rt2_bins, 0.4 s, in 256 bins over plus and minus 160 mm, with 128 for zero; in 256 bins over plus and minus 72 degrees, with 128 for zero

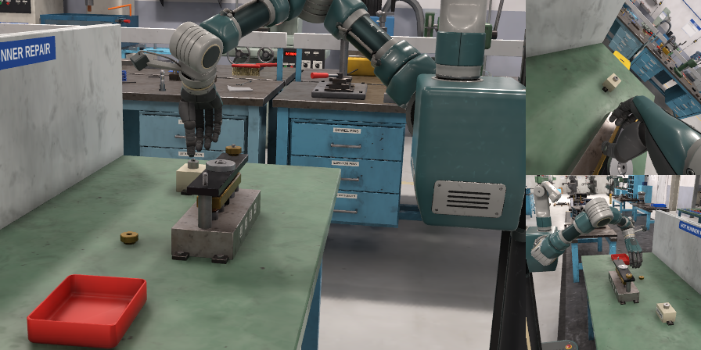R 523 -143 159, 0 2 -100, 18 -98 -2, 37, tips 15 21 125, 21 73 126, 4 74 125, -13 74 122, -27 76 109. Base. Camera 170 1202 450, 15 -96 -24, -99 -16 2

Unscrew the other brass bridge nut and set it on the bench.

0 96 76 136 127 127 68 156 128 128 128 128 128 128 128 128 128 128 128 128 128 128 128 128 128 128
